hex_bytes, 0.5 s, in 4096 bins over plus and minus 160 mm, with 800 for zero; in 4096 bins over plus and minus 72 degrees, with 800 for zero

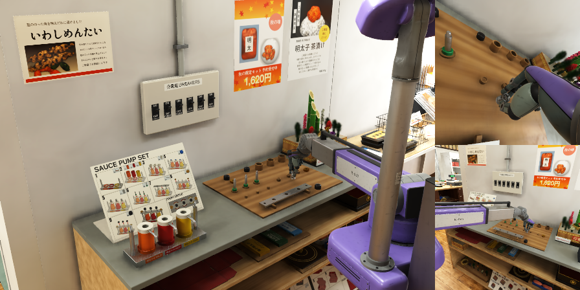R 360 868 1883, 0 100 0, -25 0 97, 13, tips 15 31 121, 24 58 122, 6 60 122, -8 29 68, -17 30 58. Base. Camera 925, 0 36 93, 100 0 0

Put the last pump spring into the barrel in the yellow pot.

BEA5E050180A7FD729FFF8088317E87FD7DC7F18027E37FB8018057E9800800800800800800
